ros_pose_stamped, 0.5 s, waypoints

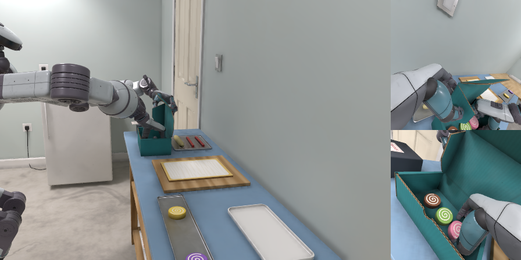R 823 -145 23, 0 0 -100, 97 24 0, 43, tips 23 14 153, 21 101 154, 9 54 90. L 905 4 174, -32 -78 -54, -92 39 -1, 46, tips 20 -24 153, 30 -90 154, 6 -90 154. Base. Camera 459 -1631 531, 35 90 -26, 94 -35 3
right_pose: {position: {x: 0.8227, y: -0.1454, z: 0.0227}, orientation: {x: 0.616, y: 0.788, z: 0.002, w: 0.000}}
right_gripper: {position: 0.0429}
right_thumb: {thumb_x: 0.0225, thumb_y: 0.0144, thumb_z: 0.1531}
right_index: {index_x: 0.0214, index_y: 0.1015, index_z: 0.1543}
right_middle: {middle_x: 0.0088, middle_y: 0.0540, middle_z: 0.0902}
left_pose: {position: {x: 0.9048, y: 0.0043, z: 0.1744}, orientation: {x: 0.483, y: -0.733, z: 0.267, w: 0.398}}
left_gripper: {position: 0.0457}
left_thumb: {thumb_x: 0.0200, thumb_y: -0.0238, thumb_z: 0.1532}
left_index: {index_x: 0.0300, index_y: -0.0899, index_z: 0.1543}
left_middle: {middle_x: 0.0061, middle_y: -0.0901, middle_z: 0.1541}
base: {forward: 0.0000, left: 0.0000, turn_left: 0.000}

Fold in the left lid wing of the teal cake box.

right_pose: {position: {x: 0.8227, y: -0.1465, z: 0.0158}, orientation: {x: 0.620, y: 0.785, z: 0.002, w: 0.000}}
right_gripper: {position: 0.0394}
right_thumb: {thumb_x: 0.0211, thumb_y: 0.0169, thumb_z: 0.1529}
right_index: {index_x: 0.0216, index_y: 0.0988, index_z: 0.1543}
right_middle: {middle_x: 0.0088, middle_y: 0.0548, middle_z: 0.0836}
left_pose: {position: {x: 0.9024, y: -0.0172, z: 0.1825}, orientation: {x: 0.494, y: -0.725, z: 0.269, w: 0.396}}
left_gripper: {position: 0.0394}
left_thumb: {thumb_x: 0.0210, thumb_y: -0.0228, thumb_z: 0.1532}
left_index: {index_x: 0.0299, index_y: -0.0823, index_z: 0.1543}
left_middle: {middle_x: 0.0061, middle_y: -0.0825, middle_z: 0.1541}
base: {forward: 0.0006, left: 0.0006, turn_left: 0.000}
